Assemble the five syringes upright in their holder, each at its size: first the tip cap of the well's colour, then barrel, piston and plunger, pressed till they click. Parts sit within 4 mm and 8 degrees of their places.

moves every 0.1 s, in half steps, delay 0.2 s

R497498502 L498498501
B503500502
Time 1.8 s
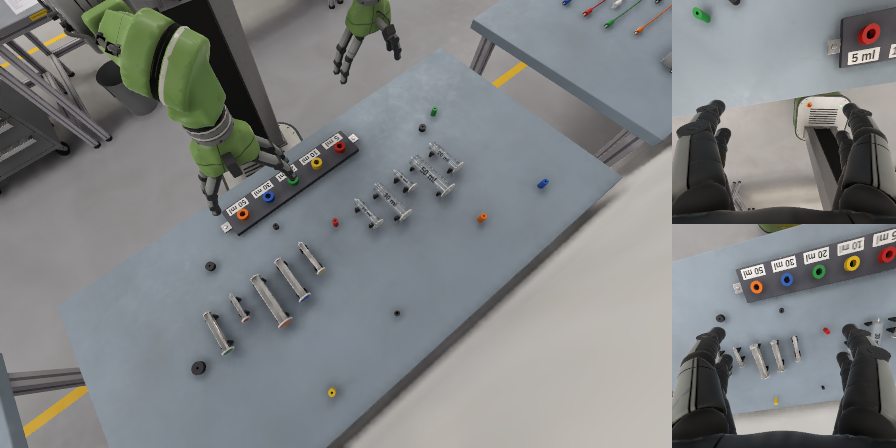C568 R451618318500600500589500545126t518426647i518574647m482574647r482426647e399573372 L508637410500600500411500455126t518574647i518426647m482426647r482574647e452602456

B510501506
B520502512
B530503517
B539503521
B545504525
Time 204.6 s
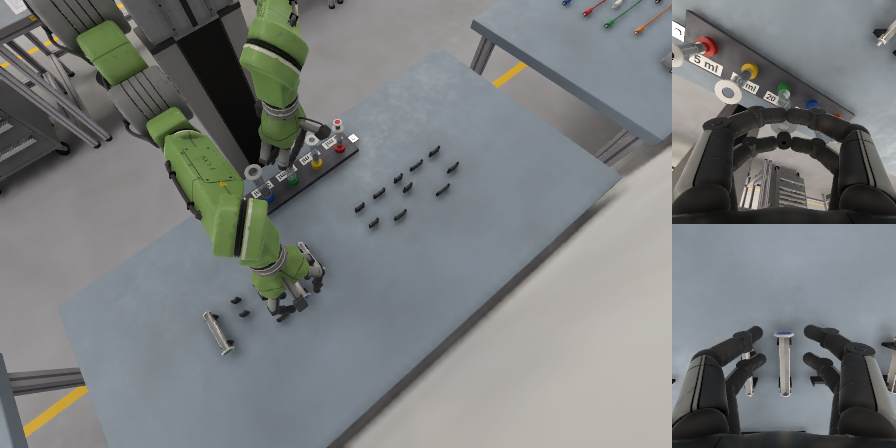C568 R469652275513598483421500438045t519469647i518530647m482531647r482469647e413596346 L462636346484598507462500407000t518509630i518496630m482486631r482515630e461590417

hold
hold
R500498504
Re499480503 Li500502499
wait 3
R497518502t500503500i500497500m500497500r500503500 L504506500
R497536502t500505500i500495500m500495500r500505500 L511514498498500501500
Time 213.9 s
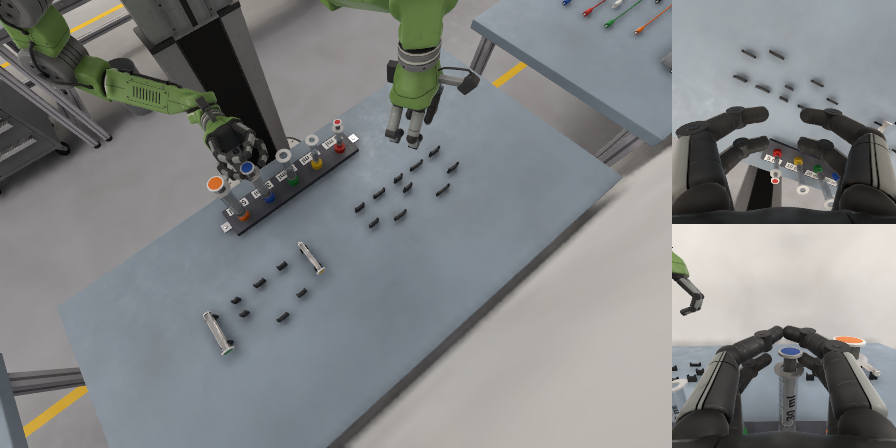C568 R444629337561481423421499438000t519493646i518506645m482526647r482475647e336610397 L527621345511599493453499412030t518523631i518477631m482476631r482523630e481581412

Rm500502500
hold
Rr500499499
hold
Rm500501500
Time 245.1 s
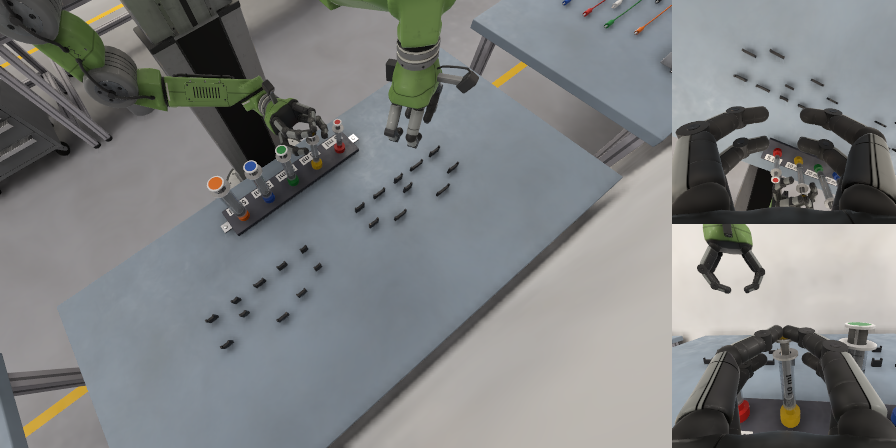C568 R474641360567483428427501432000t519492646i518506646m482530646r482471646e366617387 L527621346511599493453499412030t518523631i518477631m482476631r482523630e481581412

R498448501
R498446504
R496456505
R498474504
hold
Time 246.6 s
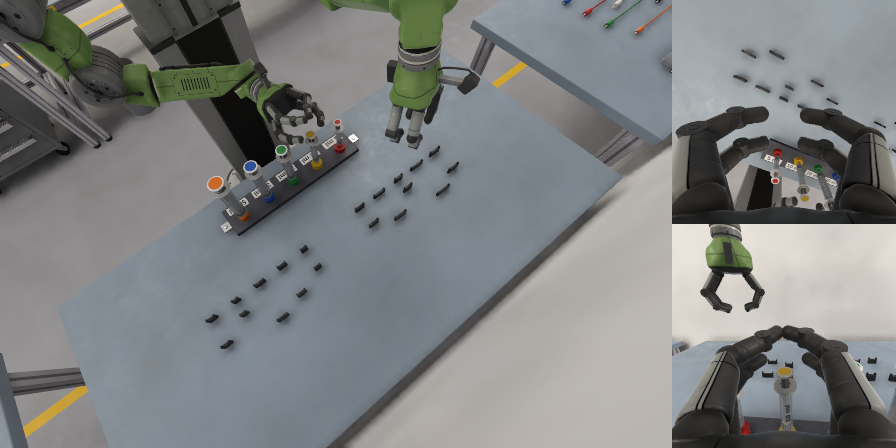C568 R474629359567485427427501432000t519492646i518505646m482530646r482471646e361615385 L527621345511599493453499412030t518523631i518477631m482476631r482523630e481581412

R460480541t500478501i500525501m500504500r500495500
R455474549t500480501i500522501m500513500r500487500
R462472542
R474472530i500508500
R482480520
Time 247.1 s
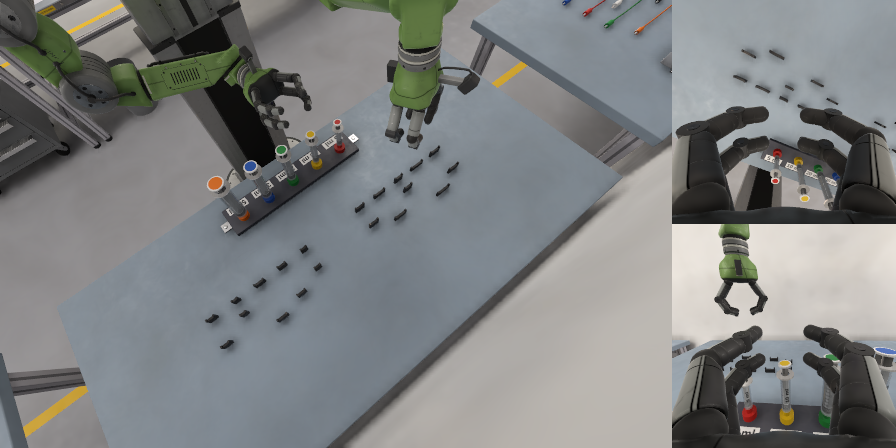C568 R465625368567485428427500432051t519466647i518533647m482533647r482466647e358613380 L527621345511599493453499412030t518523631i518477631m482476631r482523630e481581412

R488492515499500498500
R494498509
hold
hold
hold
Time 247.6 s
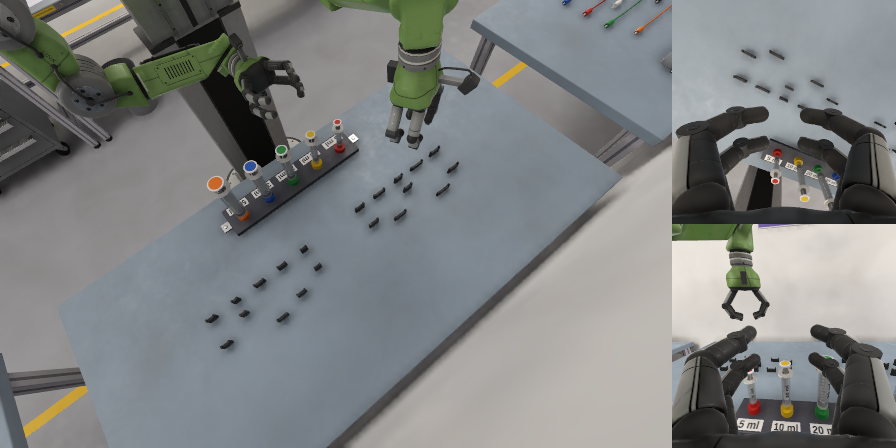C568 R462622372567485428427501432060t519462647i518538647m482538646r482462647e358612376 L527621345511599493453499412030t518523631i518477631m482476631r482523630e481581412

hold
hold
hold
hold
hold
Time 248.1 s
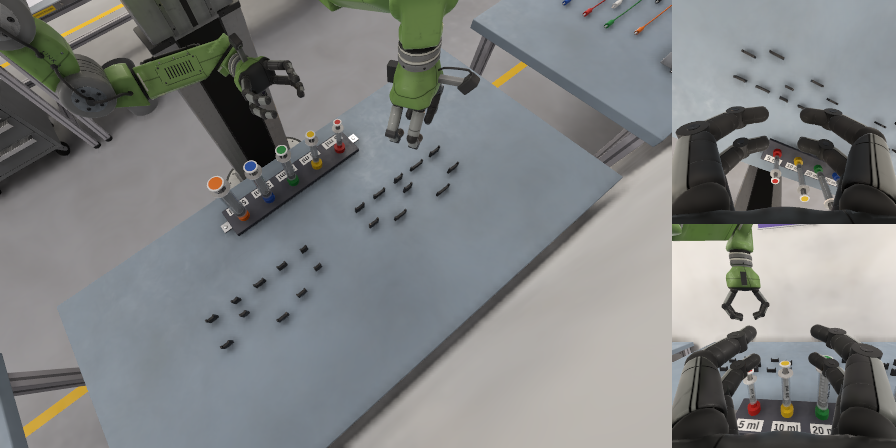C568 R462622372567485428427501432060t519462647i518538647m482538646r482462647e358612376 L527621345511599493453499412030t518523631i518477631m482476631r482523630e481581412

hold
hold
hold
hold
hold
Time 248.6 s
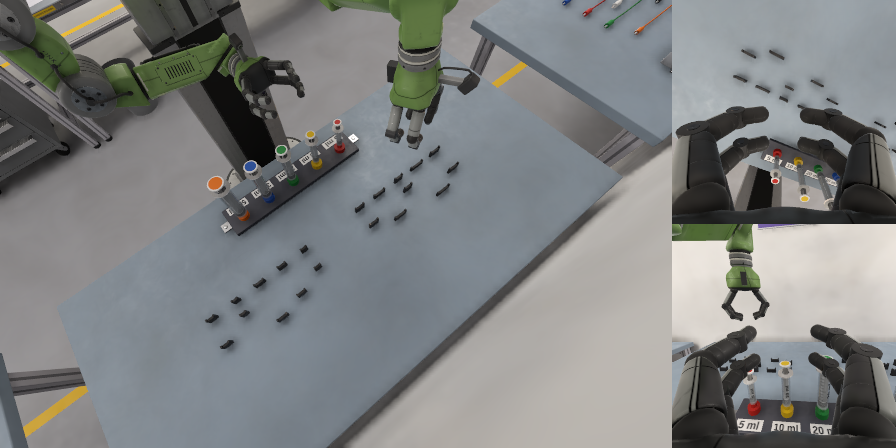C568 R462622372567485428427501432060t519462647i518538647m482538646r482462647e358612376 L527621345511599493453499412030t518523631i518477631m482476631r482523630e481581412

done
